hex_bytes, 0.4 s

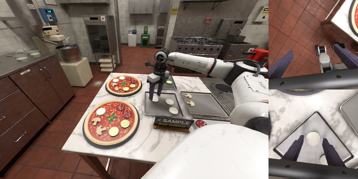R 134 409 458, 0 100 0, 82 0 57, 59. L -350 234 22, 0 100 0, 80 0 61, 128. Base. Head -37 38. Camera 445, 0 61 79, 100 0 0

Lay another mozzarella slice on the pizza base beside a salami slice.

8008018E1800800800922800800800800800800000800800800800800
